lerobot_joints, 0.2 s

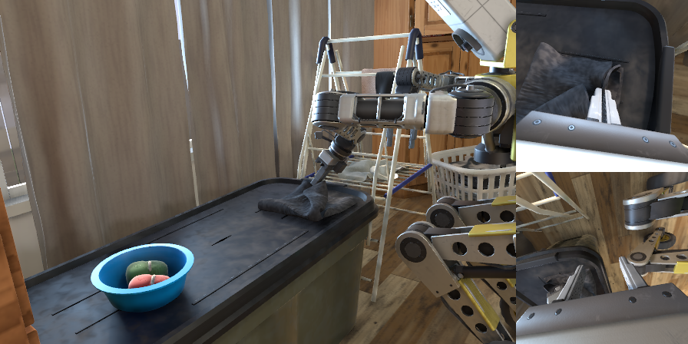R joints 86 45 -75 130 -83 89 -5, 319 -96 606, 0 21 -98, -100 0 0, 61. L joints 93 17 -112 96 54 -76 87, 531 73 494, 56 19 -81, 1 -98 -21, 4. Torso joints 9. Camera -188 1173 917, 64 -72 -28, -76 -64 -7
{"right_j1.pos": 85.8, "right_j2.pos": 44.7, "right_j3.pos": -74.8, "right_j4.pos": 129.6, "right_j5.pos": -83.5, "right_j6.pos": 89.5, "right_j7.pos": -4.6, "right_grip.pos": 56, "left_j1.pos": 92.8, "left_j2.pos": 17.2, "left_j3.pos": -112.4, "left_j4.pos": 95.7, "left_j5.pos": 53.7, "left_j6.pos": -76.2, "left_j7.pos": 86.6, "left_grip.pos": 4, "t1.pos": 8.9}

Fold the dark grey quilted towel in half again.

{"right_j1.pos": 85.8, "right_j2.pos": 44.7, "right_j3.pos": -74.8, "right_j4.pos": 129.6, "right_j5.pos": -83.5, "right_j6.pos": 89.5, "right_j7.pos": -4.6, "right_grip.pos": 56, "left_j1.pos": 91.8, "left_j2.pos": 16.2, "left_j3.pos": -112.2, "left_j4.pos": 92.2, "left_j5.pos": 53.8, "left_j6.pos": -75.1, "left_j7.pos": 84.8, "left_grip.pos": 0, "t1.pos": 8.9}
